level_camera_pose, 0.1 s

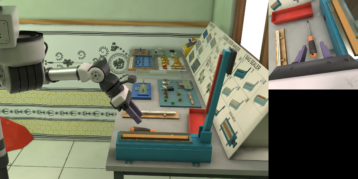R 23 521 1082, 64 76 -7, -9 -1 -100, 46. Base. Camera 1423, 0 36 93, 100 -1 0
R506630520564576493491499400046 B500500500

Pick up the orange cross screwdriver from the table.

R506634521564577494491499400046
